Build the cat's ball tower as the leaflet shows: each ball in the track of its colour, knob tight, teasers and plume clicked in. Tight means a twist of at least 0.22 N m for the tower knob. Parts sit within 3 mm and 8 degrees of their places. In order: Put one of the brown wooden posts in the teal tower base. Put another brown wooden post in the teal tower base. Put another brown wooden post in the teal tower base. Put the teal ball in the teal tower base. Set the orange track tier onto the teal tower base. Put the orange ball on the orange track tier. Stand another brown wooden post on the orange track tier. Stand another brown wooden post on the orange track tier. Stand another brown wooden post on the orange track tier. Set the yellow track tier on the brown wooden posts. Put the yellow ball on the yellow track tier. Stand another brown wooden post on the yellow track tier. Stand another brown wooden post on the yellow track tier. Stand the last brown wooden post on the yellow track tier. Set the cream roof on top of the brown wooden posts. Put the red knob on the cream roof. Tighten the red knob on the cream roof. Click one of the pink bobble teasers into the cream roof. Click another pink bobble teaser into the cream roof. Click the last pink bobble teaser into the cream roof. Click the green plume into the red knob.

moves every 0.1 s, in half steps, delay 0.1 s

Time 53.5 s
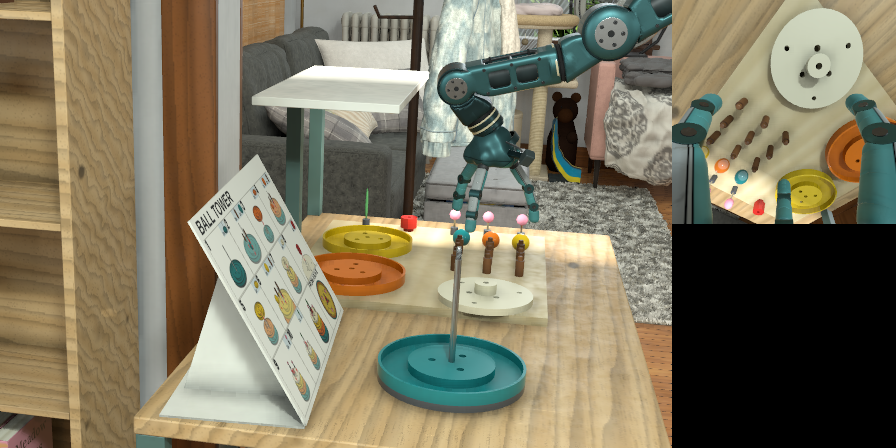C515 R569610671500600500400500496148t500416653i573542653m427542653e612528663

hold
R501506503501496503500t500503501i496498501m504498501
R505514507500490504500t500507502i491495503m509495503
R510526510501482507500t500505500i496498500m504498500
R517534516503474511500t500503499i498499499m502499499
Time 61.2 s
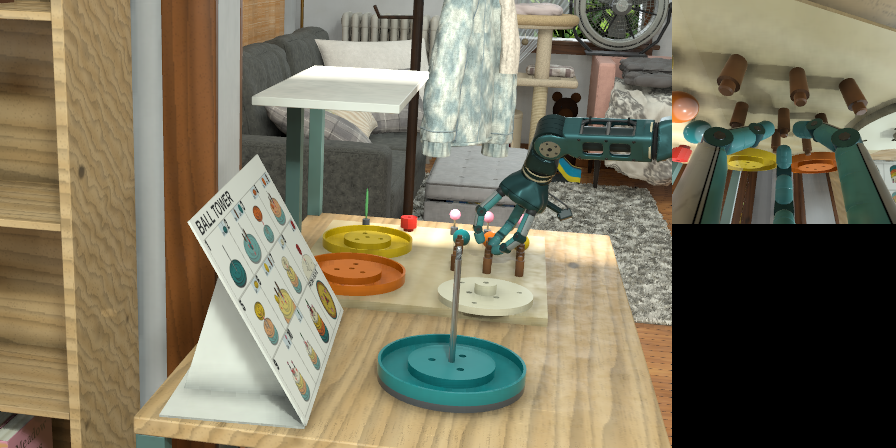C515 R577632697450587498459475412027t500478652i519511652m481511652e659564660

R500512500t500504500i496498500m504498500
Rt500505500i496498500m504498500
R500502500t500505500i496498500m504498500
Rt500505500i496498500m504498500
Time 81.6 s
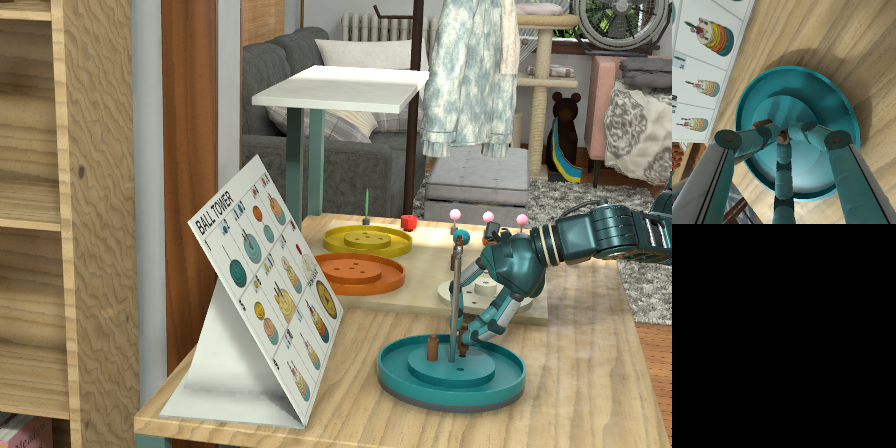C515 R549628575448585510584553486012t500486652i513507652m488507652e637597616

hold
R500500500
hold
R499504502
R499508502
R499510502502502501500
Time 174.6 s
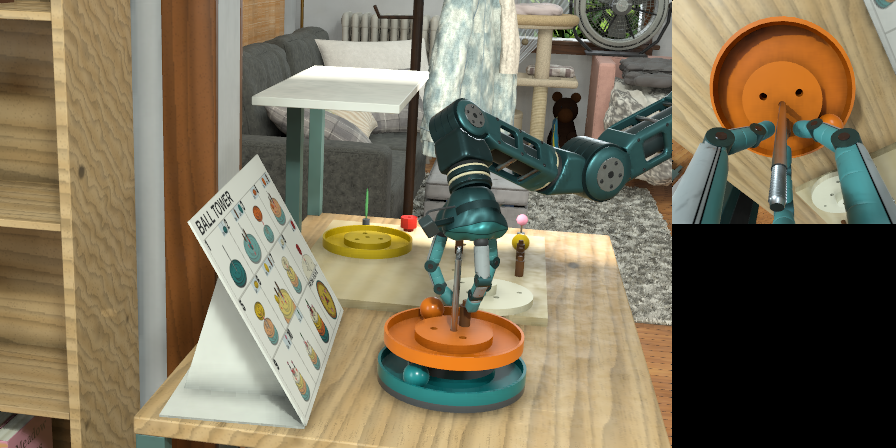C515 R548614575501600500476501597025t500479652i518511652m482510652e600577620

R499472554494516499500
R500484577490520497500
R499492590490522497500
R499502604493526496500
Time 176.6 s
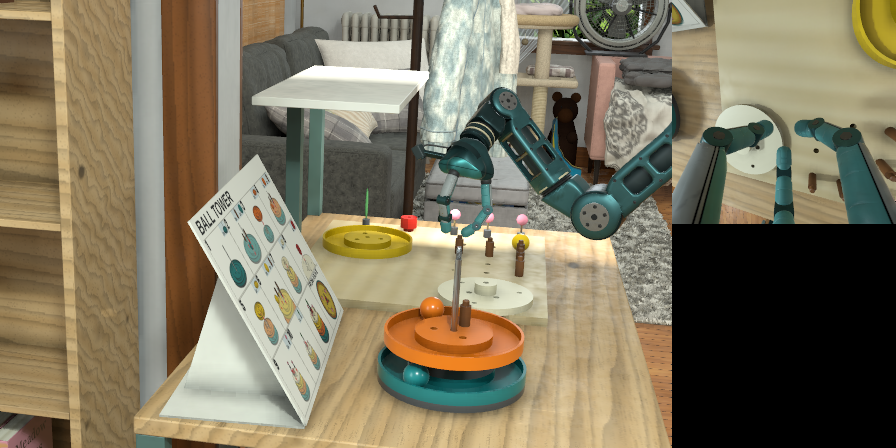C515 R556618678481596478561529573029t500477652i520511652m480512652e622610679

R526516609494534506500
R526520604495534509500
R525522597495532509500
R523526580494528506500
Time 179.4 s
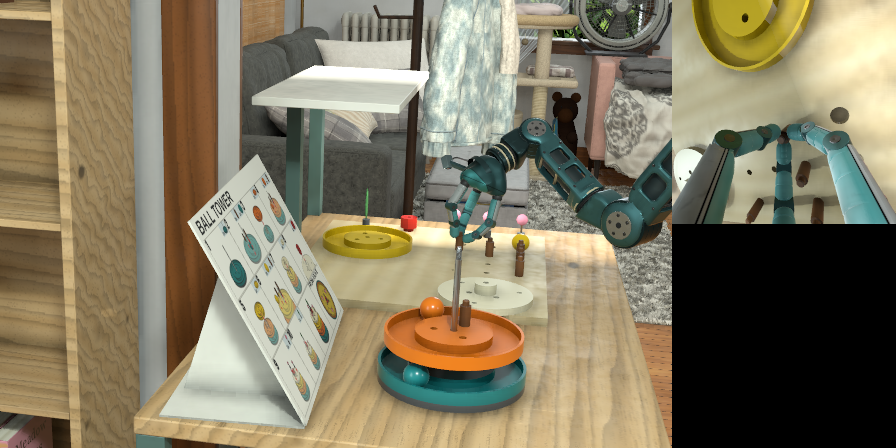C515 R564631714463591483582540541011t500487652i511507652m487507652e640616688

hold
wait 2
R500488500
R498476495
R491466475500490500500
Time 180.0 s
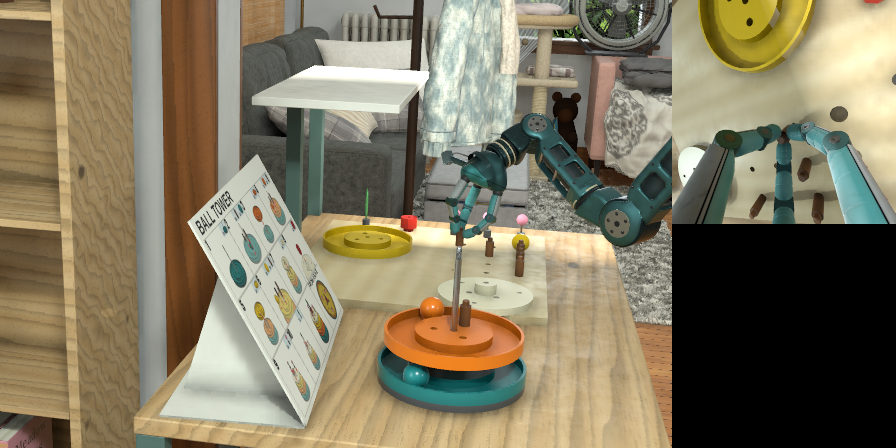C515 R564629714463591483582540540010t500487652i511506652m487507652e639615689

R482464449498480499500
R471464423498472499500
R465468404498470499500
R463474394498468499500
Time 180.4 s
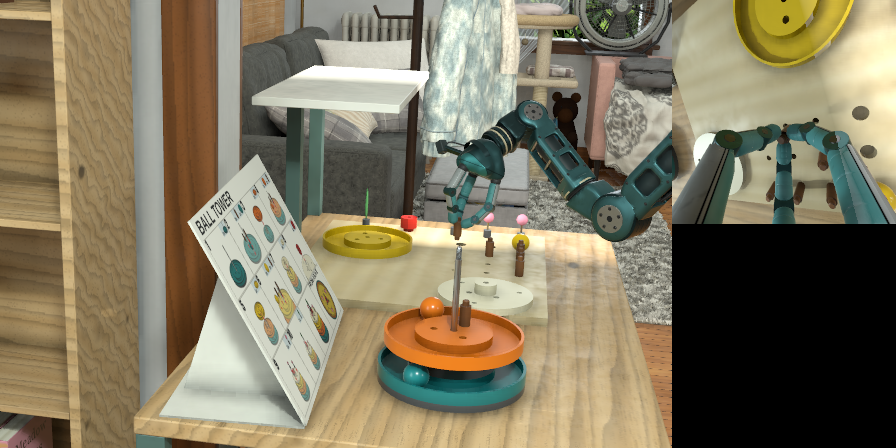C515 R561621705466591478577540550010t500487652i511506652m487507652e634613689

R465478391499468497500
R466482389497468496500
R466482389496468498500
R468484390496470498500
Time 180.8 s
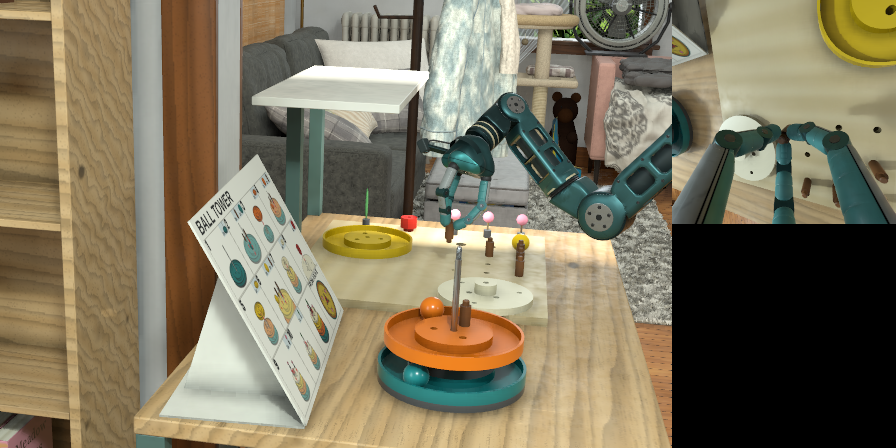C515 R554617682474592471564539566010t500487652i511506652m487507652e625611683

R470484386498470499500
R472486387497470501500
R473486386497470501500
R473486386497472501500
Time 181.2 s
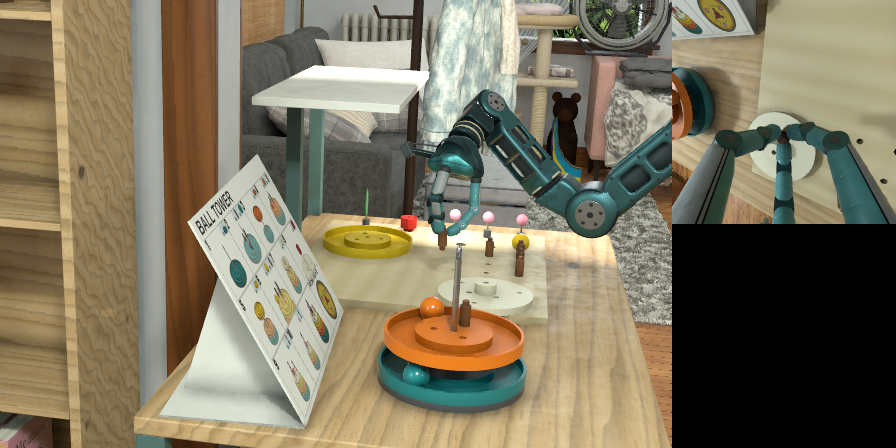C515 R548614659482592464549540578010t500487652i511506652m487507652e617607675

R474486387500474500500
R476486388500474500500
R477484386499474502500
R477484386497474501500
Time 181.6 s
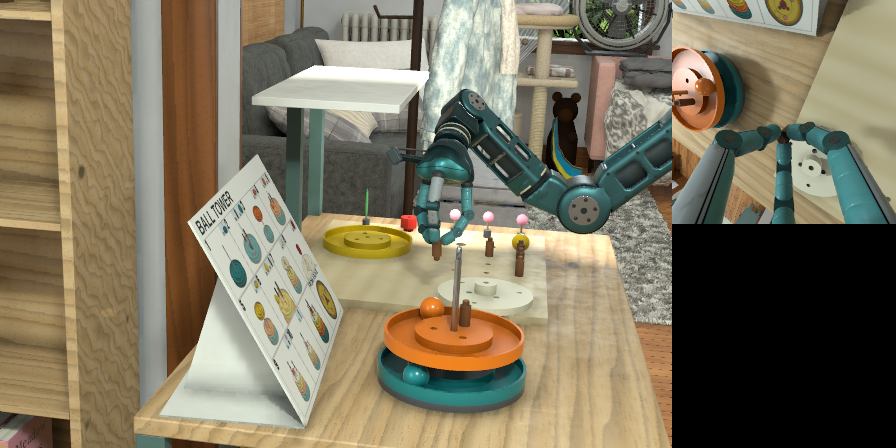C515 R543611635489592461533540586010t500487652i511506652m487507652e609602664

R480484385499474502500
R482486386499474502500
R483488384499474502500
R484490385497474501500
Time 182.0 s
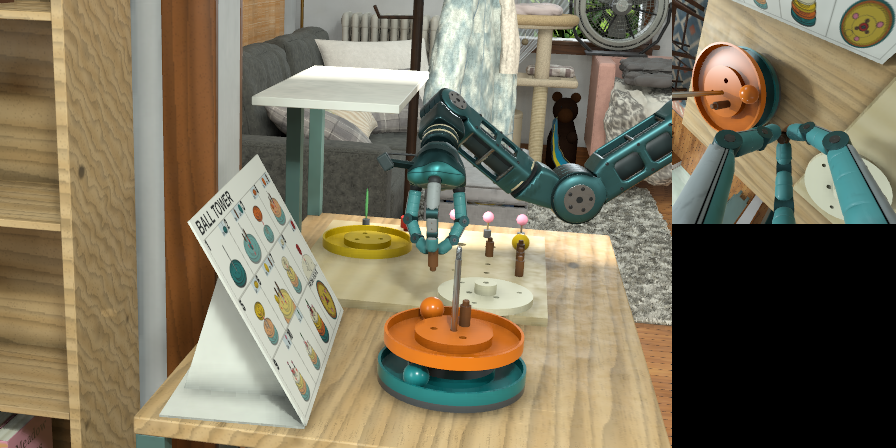C515 R539608611497591460516540590010t500487652i511506652m487507652e602594653

R487494389499476502500
R490502395498478504500
R495510404500480504500
R496520418501482503500
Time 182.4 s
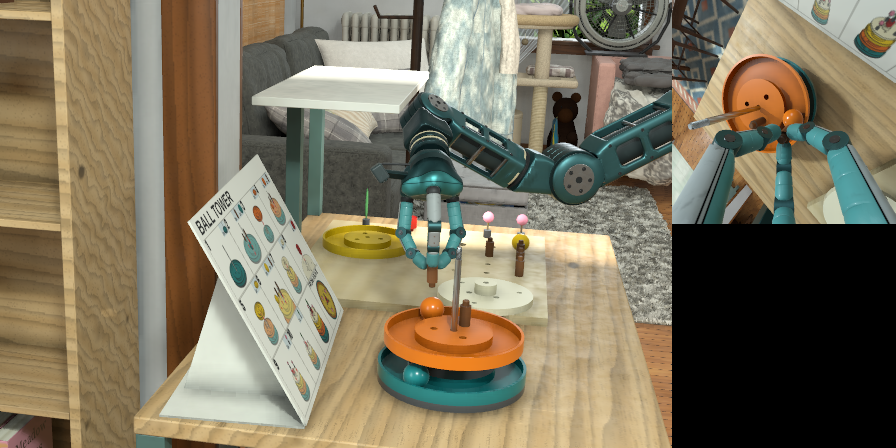C515 R537607588503591459500541591010t500487652i511506652m487507652e596583640

R497526433501486503500
R500526453501490503500
R502522471503494504500
R500514487
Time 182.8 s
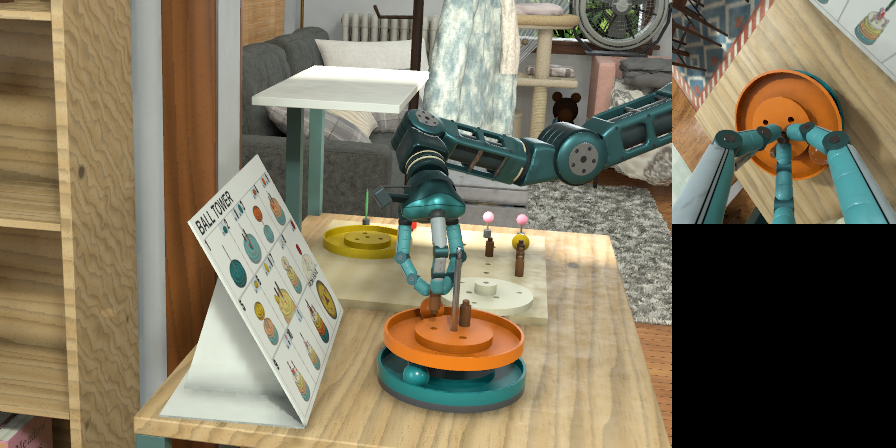C515 R537612573507592460489540591010t500487652i511506652m487507652e594573632

hold
hold
hold
R499502502497500501500
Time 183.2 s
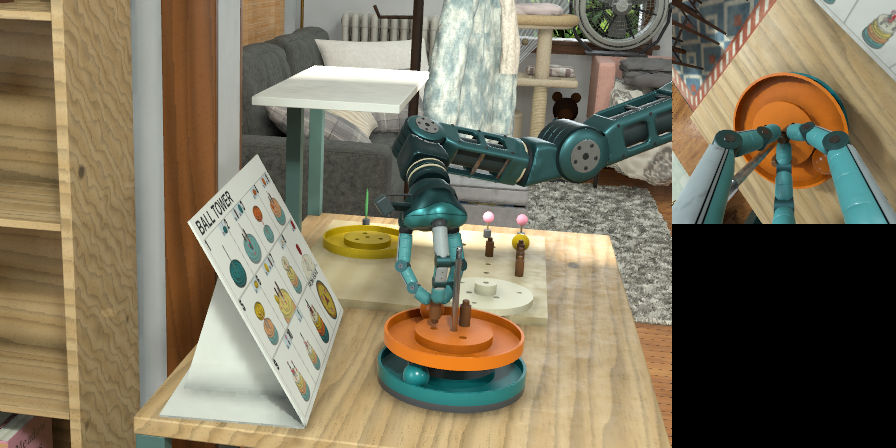C515 R537613571506592461488539591010t500487652i511506652m487507652e594572630

R497506501
R497508501
R500506500
hold
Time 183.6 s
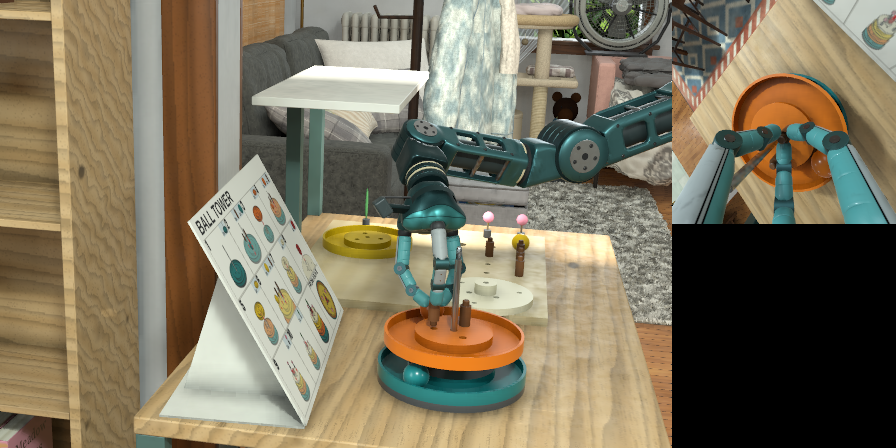C515 R536615572505592460487540591010t500487652i511506652m487507652e594573631

hold
hold
R500504500
R500508500502500501500
R500510500i490493494m509494495
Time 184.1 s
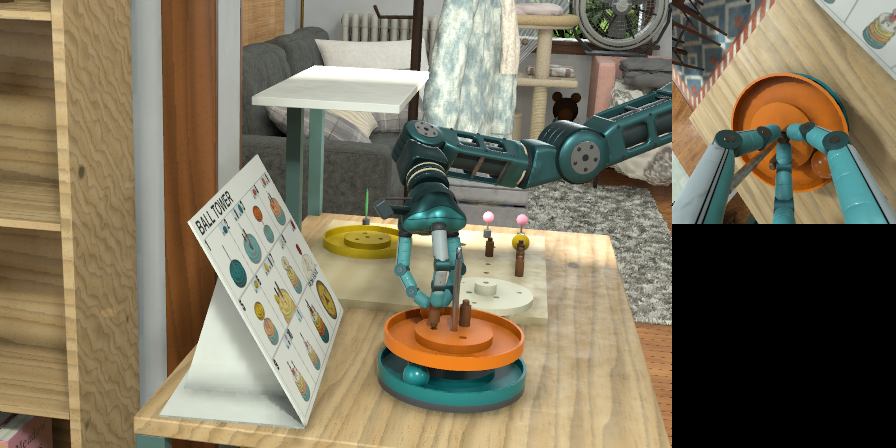C515 R536615572505592460487540591010t500487652i511506652m487507652e594573631

R500510500
R500510500
R500506500
R500504500i490493494m509494495
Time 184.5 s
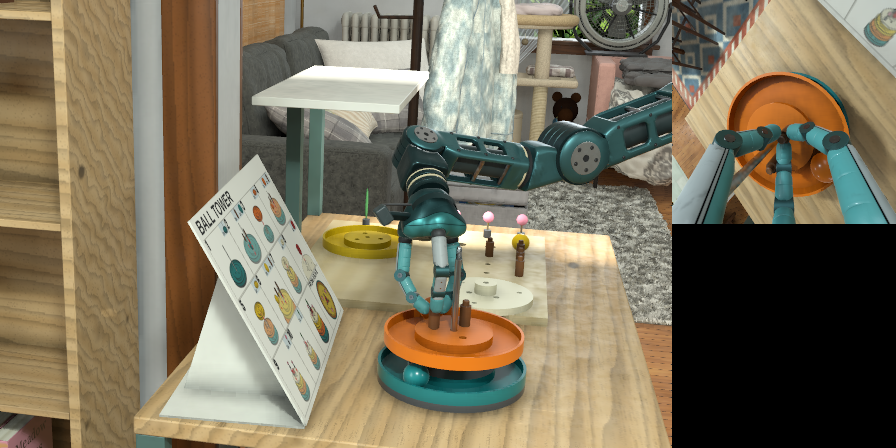C515 R536617571505592461487539591010t500487652i511506652m487507652e594573631

Ri490493494m508494495
Ri490493494m508494495
Ri490493494m508494495
Rt500505498i493495496m506495497
Rt500502499i497498499m502498499
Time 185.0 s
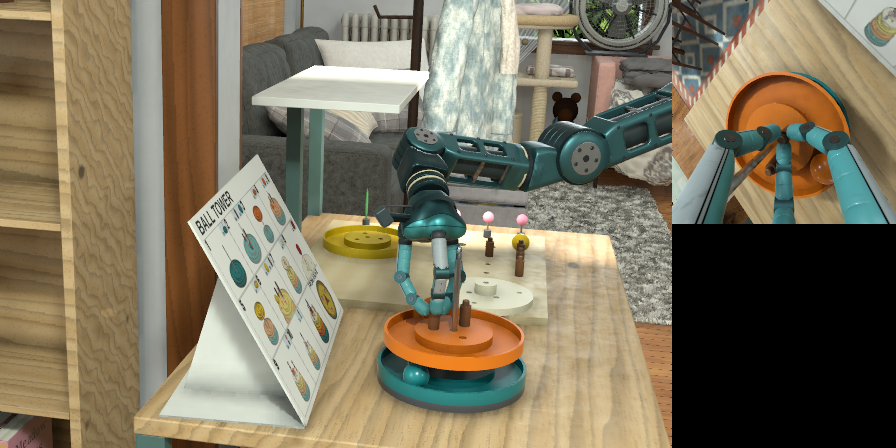C515 R536618571505592461487539591011t500486652i511507652m487508652e594573631

R500500500t500499500i501500500m499500500
Rt500499500i501501500m499501500
Rt500498500i502501500m498501500
Rt500498500i502501500m498501500
Rt500495500i505503500m496502500
Rt500495500
Ri504502500
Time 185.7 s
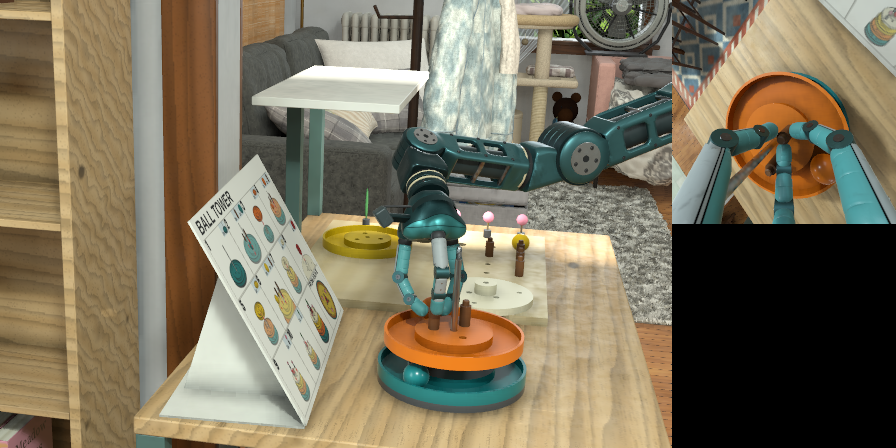C515 R536618571505592461487539591020t500482652i515509652m484509652e594573631

hold
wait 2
R500494500
R500482500e500480500
R500466500e500462500
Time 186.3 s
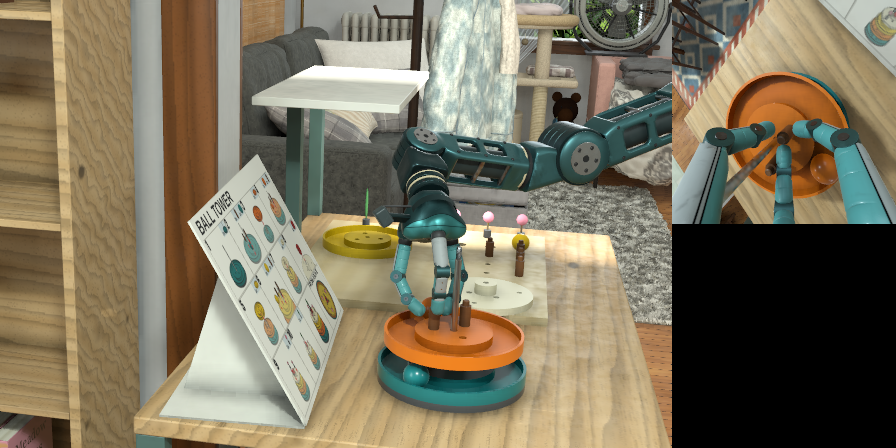C515 R536617571505592461487539591025t500479652i518510652m482510652e594573631

R500454500e500450500
R502460501e500458500
R500472500e500470500
hold
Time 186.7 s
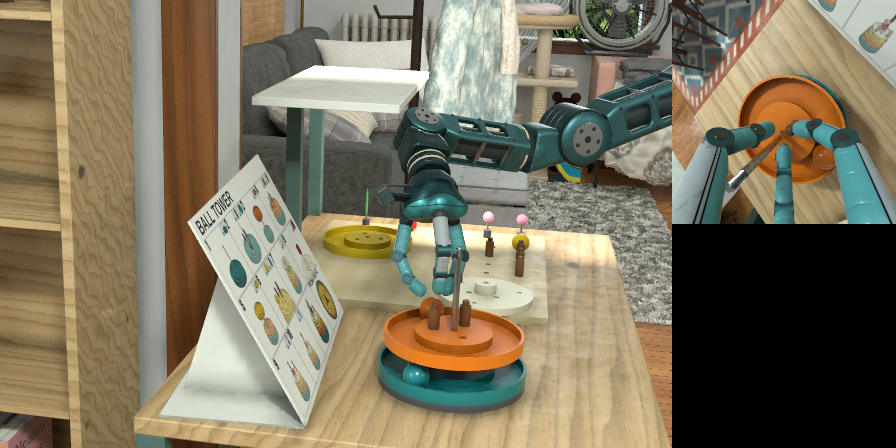C515 R536609571505592461487539591025t500479652i518510652m482510652e594565630

hold
hold
hold
R503502520504502500500
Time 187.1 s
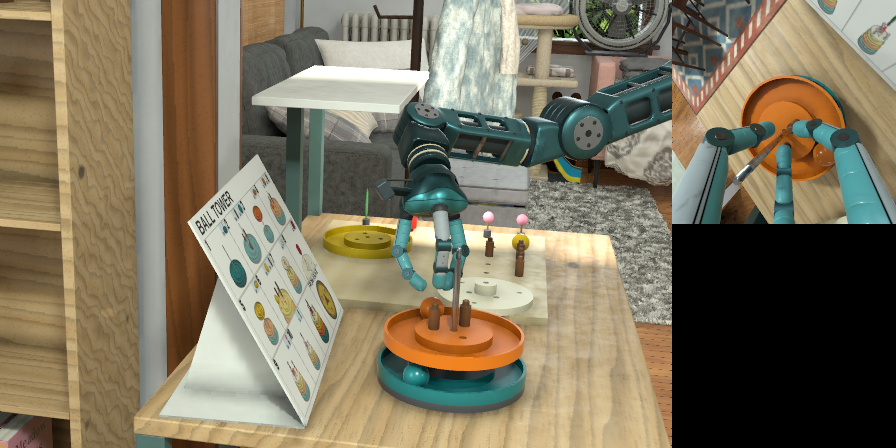C515 R536608571505592461487539591025t500479652i518510652m482510652e594563630

R506508540509504500500
R510516558512506499500
R513516566514510499500
R518518580518514500500
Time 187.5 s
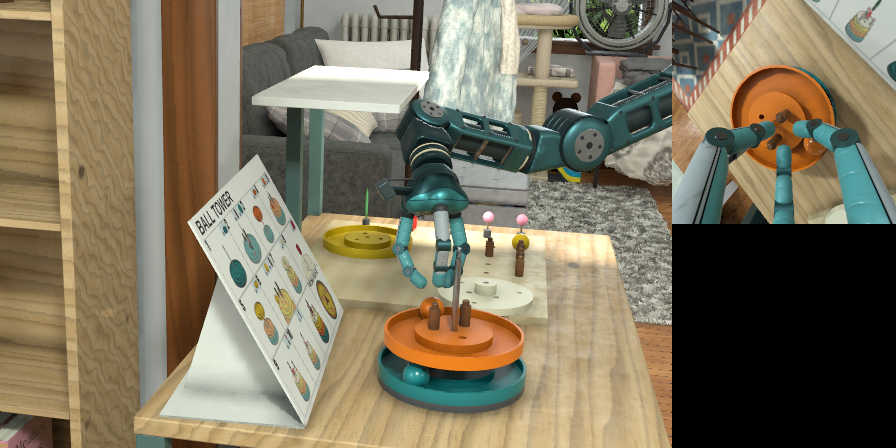C515 R537610578504594466489535593025t500479652i518510652m482510652e596570633

R526520591521516502500
R534522598525520504500
R538520599524522506500t500499500i501501500m499500500
R541520601523524508500
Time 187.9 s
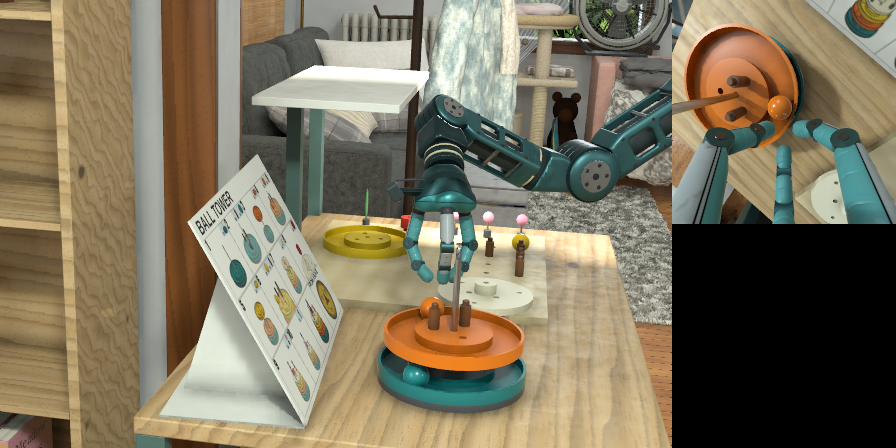C515 R542614597499598479500521598025t500479652i518510652m482510652e603584640

R544518600523524508500
R545516599523524508500
R547516598523524508500
R550514597523526508500
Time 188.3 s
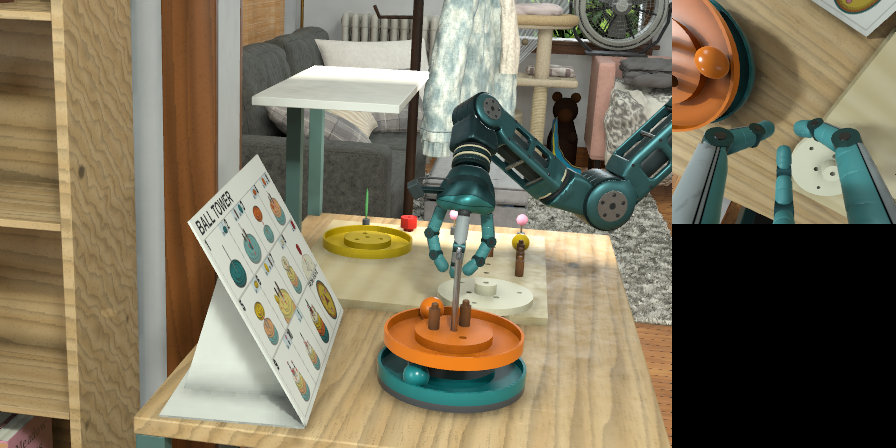C515 R550617618490599495516506598027t500478652i519511652m481511652e614597646

R551514595523528508500t500499500i501500500m499501500
R552512594523528508500
R554512594522526510500
R557510594522526510500
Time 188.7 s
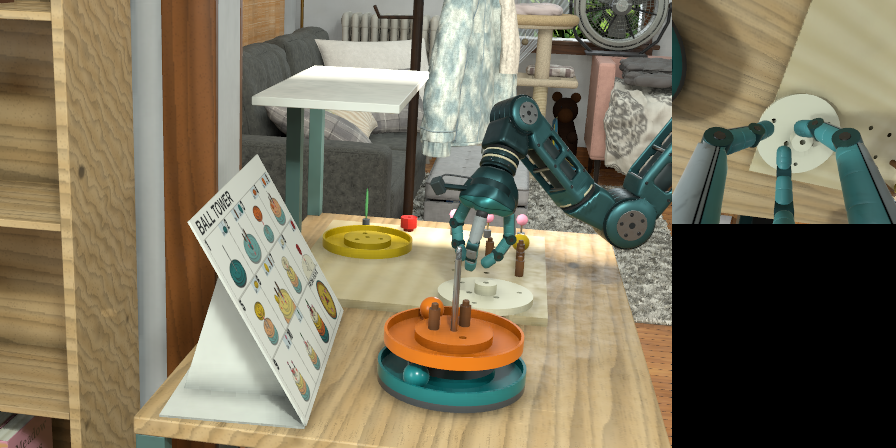C515 R561620638485598513535493593028t500478652i519511652m481511652e625606651

R557510594522528510500
R557510592523528508500
R558510590523528508500
R559512586521528507500
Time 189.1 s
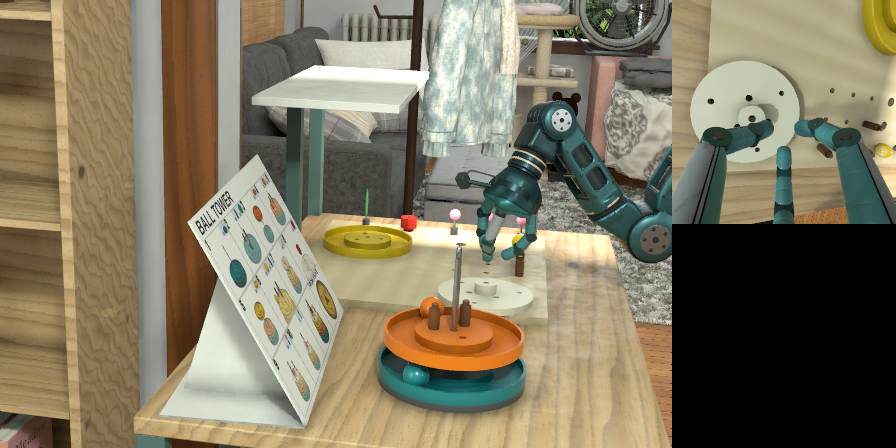C515 R572622658482594530553484583029t500478652i520511652m480511652e638613655

R555514579520528506500
R548516567518524505500
R540518553516520504500
R529518536511514501500
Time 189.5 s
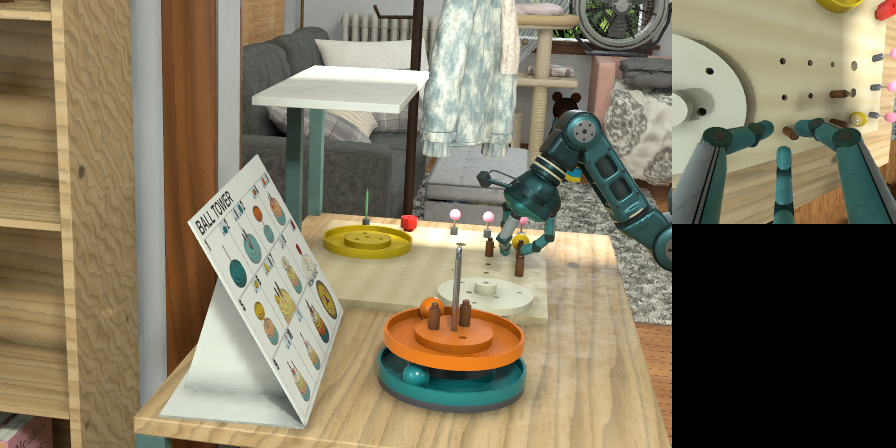C515 R584625675485588545569477569029t500478652i520511652m480511652e651617657

R519516524507508499500
R510510512504504500500
hold
hold
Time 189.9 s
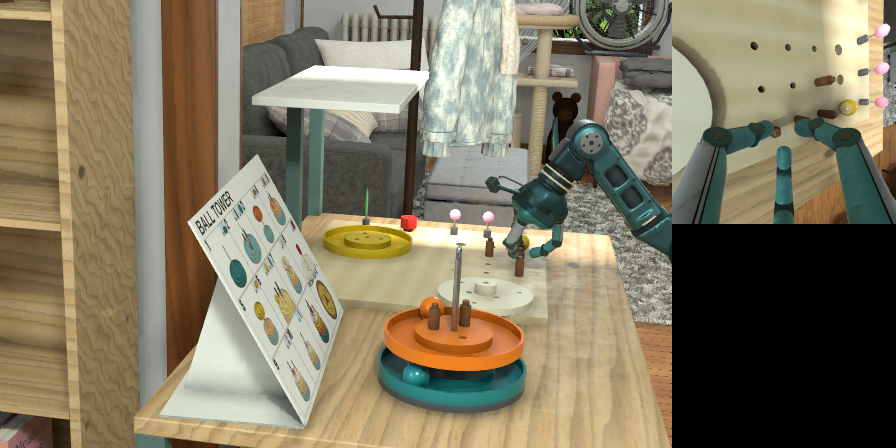C515 R588628681488585551574473562029t500478652i520511652m480511652e658618657

hold
R498500499
hold
R498500499
R498500499
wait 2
R500510500
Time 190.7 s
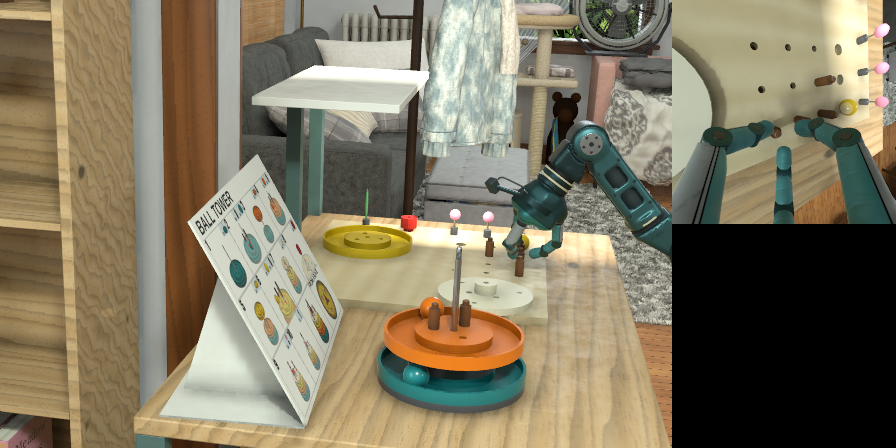C515 R588628680487585551574473562029t500478652i520511652m480511652e657618657

R498520499
R501526498
R501522498t500501500i498499500m501499500
R500518500t500504500i496498500m503498500
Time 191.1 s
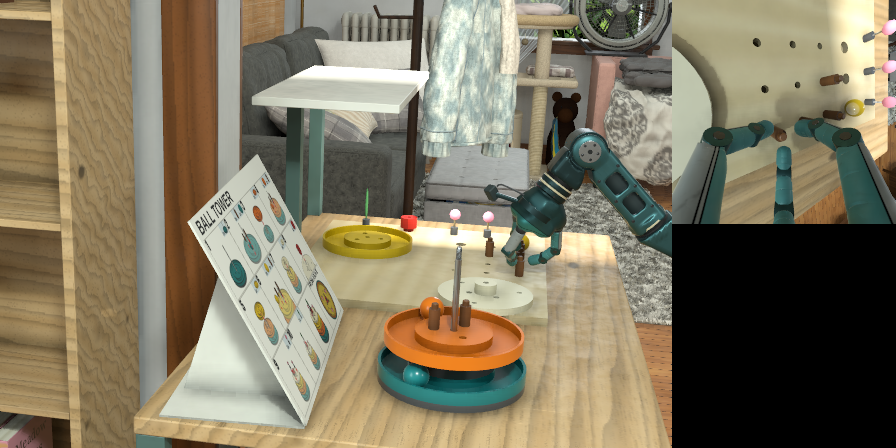C515 R588632680488585551574473562029t500478652i520511652m480511652e660618656

R500512500
R500506500t500504501i496497500m503498501
R500502500t500504501i496497500m504498501
Rt500504500i496497500m504498500
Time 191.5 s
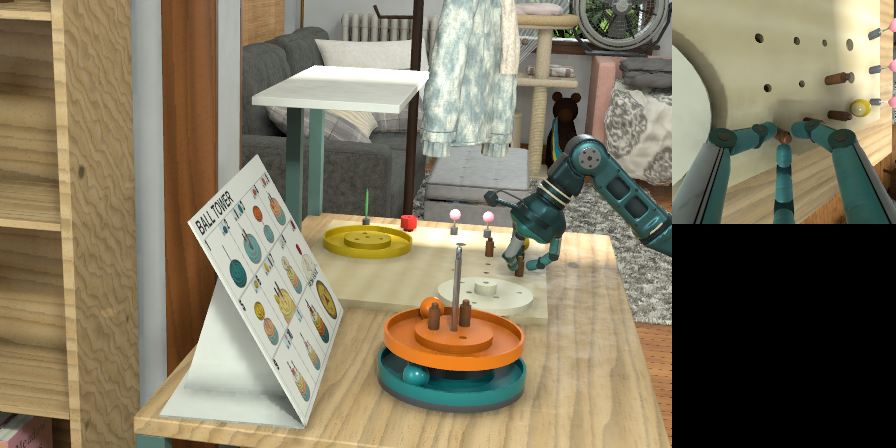C515 R588634680487585551574473562020t500482652i516509653m483510653e662619656

Rt500505500i495497500m505497500
Rt500505500i495497500m505497500
Rt500501500i498499499m503499499
R500498500t500504497i494496496m507496496
